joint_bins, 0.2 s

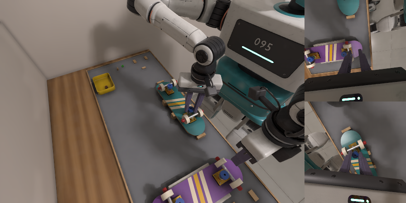R joints 106 25 -99 125 -80 80 -130, 309 -57 97, 0 0 -100, 75 -66 0, 24. L joints 96 49 -82 127 101 -97 -20, 343 172 143, 0 -1 -100, -99 15 0, 23. Torso joints 305. Base. Camera 621 144 588, -33 -51 -79, -82 57 -2

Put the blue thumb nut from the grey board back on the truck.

126 128 126 128 125 126 130 0 128 128 128 128 128 128 128 47 128 128 128 128
